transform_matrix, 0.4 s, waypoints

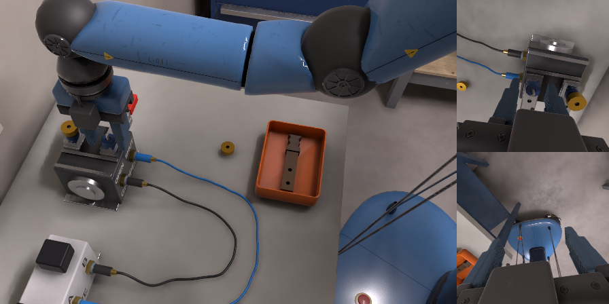R 528 -63 195, 0 0 -100, 0 -100 0, 94. L 576 459 124, -1 0 -100, 90 44 0, 40. Base. Camera 173 690 721, 33 -45 -83, -79 -61 2
right matrix: 1.000 0.000 -0.001 0.528 0.000 -1.000 0.000 -0.063 -0.001 0.000 -1.000 0.195; gripper: 0.094
left matrix: -0.441 0.897 -0.005 0.576 0.897 0.441 0.001 0.459 0.003 -0.005 -1.000 0.124; gripper: 0.040
base: 0.000 0.000 0.000

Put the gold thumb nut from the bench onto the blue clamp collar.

right matrix: 1.000 0.000 0.000 0.528 0.000 -1.000 0.000 -0.063 0.000 0.000 -1.000 0.195
left matrix: -0.441 0.897 -0.003 0.564 0.897 0.441 0.002 0.441 0.003 -0.002 -1.000 0.162
